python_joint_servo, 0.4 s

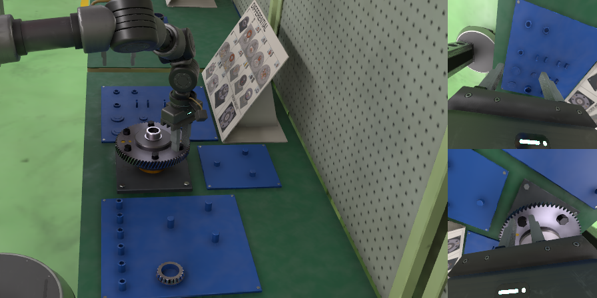R joints 100 1 -129 76 -54 19 -142, 584 -81 101, 0 0 -100, -77 -64 0, 27. L joints 103 46 -112 125 -74 1 80, 431 300 161, 0 0 -100, 100 4 0, 75. Torso joints 776. Base. Camera 396 -1419 987, 19 81 -55, 98 -17 9
right.servo_j([1.753, 0.017, -2.258, 1.328, -0.937, 0.329, -2.486])
right.gripper.move(0.027)
left.servo_j([1.806, 0.798, -1.960, 2.175, -1.299, 0.015, 1.390])
left.gripper.move(0.075)
torso.move(0.776)
base.move(0.000, 0.000, 0.000)

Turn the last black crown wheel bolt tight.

right.servo_j([1.756, 0.018, -2.263, 1.332, -0.931, 0.331, -2.509])
right.gripper.move(0.009)
left.servo_j([1.806, 0.797, -1.960, 2.175, -1.299, 0.015, 1.391])
